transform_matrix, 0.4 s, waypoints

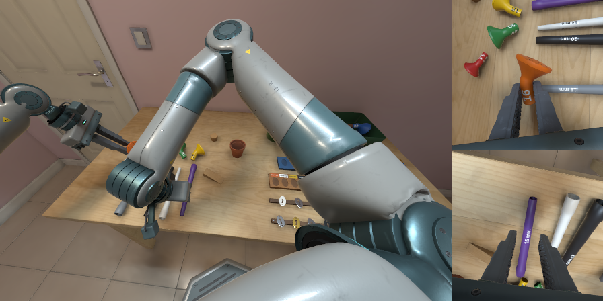R 414 -3 74, 33 -18 -93, 49 87 0, 36. L 656 129 143, 4 -47 -88, -92 32 -22, 19. Base. Head -26 46. Camera 128 -33 547, 63 -30 -72, -43 -90 0
right matrix: -0.807 0.490 0.329 0.414 0.454 0.872 -0.184 -0.003 -0.377 0.000 -0.926 0.074; gripper: 0.036
left matrix: -0.381 -0.924 0.045 0.656 -0.823 0.316 -0.472 0.129 0.422 -0.217 -0.880 0.143; gripper: 0.019
base: 0.000 0.000 0.000
head: -0.450 0.798

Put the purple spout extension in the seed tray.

right matrix: -0.807 0.490 0.328 0.434 0.455 0.872 -0.184 -0.013 -0.376 0.001 -0.927 0.016
left matrix: -0.381 -0.924 0.045 0.656 -0.823 0.316 -0.472 0.129 0.422 -0.216 -0.880 0.143; gripper: 0.000
